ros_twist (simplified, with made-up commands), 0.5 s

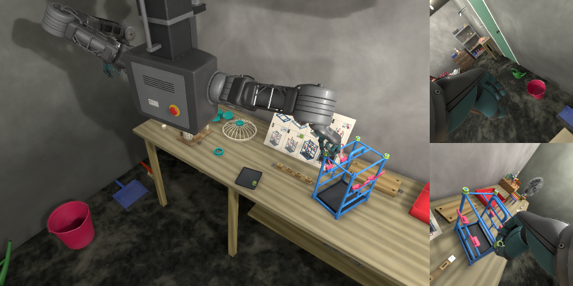R 252 -568 296, 0 1 -100, 9 -100 -1, 11, tips 15 34 124, 24 59 125, 6 60 125, -10 43 56. L 113 522 453, -1 1 -100, 95 -30 -1, 26, tips 15 -26 124, 24 -68 126, 6 -67 125, -10 -40 66. Base. Camera -733 -682 1078, 64 44 -63, 55 -84 -3

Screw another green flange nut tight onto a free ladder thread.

right_twist: {linear: {x: 0.003, y: -0.001, z: 0.001}, angular: {x: -0.01, y: 0.00, z: -1.97}}
right_gripper: {position: 0.000}
right_thumb: {thumb_x: 0.000, thumb_y: 0.000, thumb_z: 0.000}
right_index: {index_x: 0.000, index_y: 0.000, index_z: 0.000}
right_middle: {middle_x: 0.000, middle_y: 0.000, middle_z: 0.000}
right_ring: {ring_x: 0.000, ring_y: 0.000, ring_z: 0.000}
left_twist: {linear: {x: 0.000, y: 0.000, z: 0.000}, angular: {x: 0.00, y: 0.00, z: 0.00}}
left_gripper: {position: 0.027}
left_thumb: {thumb_x: 0.000, thumb_y: 0.000, thumb_z: 0.000}
left_index: {index_x: 0.000, index_y: 0.000, index_z: 0.000}
left_middle: {middle_x: 0.000, middle_y: 0.000, middle_z: 0.000}
left_ring: {ring_x: 0.000, ring_y: 0.000, ring_z: 0.000}
cmd_vel: {linear: {x: 0.000, y: 0.000}, angular: {z: 0.000}}
